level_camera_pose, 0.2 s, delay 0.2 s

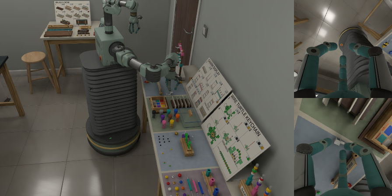R 208 1007 1446, 2 99 -15, -99 0 -16, 25, tips 0 -38 147, 10 6 147, -10 6 146. L -103 831 2121, 0 100 0, 95 0 -32, 32, tips 0 24 146, 21 -12 147, -21 -12 147. Base. Camera 1867, 2 61 80, 100 -3 0
R552752611502599485401500484025t500500500i500500500m500500500 L474708780500600500595500468032t500500500i500500500m500500500 B500500500

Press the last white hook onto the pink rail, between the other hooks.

R552752612502599485401500484021t500502500i498499500m502499500
